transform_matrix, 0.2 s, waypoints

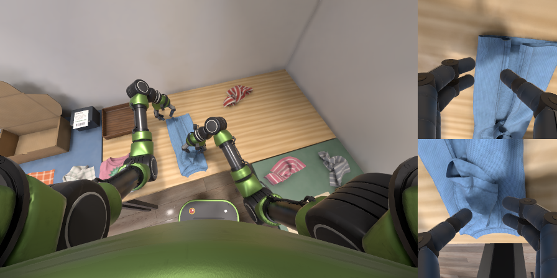R 411 79 75, -6 17 -98, 17 -97 -18, 36, tips 0 -27 145, 12 26 146, -12 26 146. L 620 242 89, 0 0 -100, 34 -94 0, 30, tips 0 24 145, 12 -23 147, -12 -23 146. Base. Head 0 63. Camera 97 1 829, 45 0 -89, 0 -100 0
right matrix: 0.984 0.169 -0.060 0.411 0.177 -0.969 0.173 0.079 -0.029 -0.181 -0.983 0.075; gripper: 0.036; thumb: 0.000 -0.027 0.145; index: 0.012 0.026 0.146; middle: -0.012 0.026 0.146
left matrix: 0.940 0.342 -0.001 0.620 0.342 -0.940 0.000 0.242 -0.001 0.000 -1.000 0.089; gripper: 0.030; thumb: 0.000 0.024 0.145; index: 0.012 -0.023 0.147; middle: -0.012 -0.023 0.146
base: 0.000 0.000 0.000
head: 0.001 1.099

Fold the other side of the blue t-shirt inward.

right matrix: 0.998 0.058 -0.037 0.412 0.062 -0.993 0.100 0.079 -0.030 -0.102 -0.994 0.058
left thumb: 0.000 0.024 0.146; middle: -0.012 -0.023 0.147
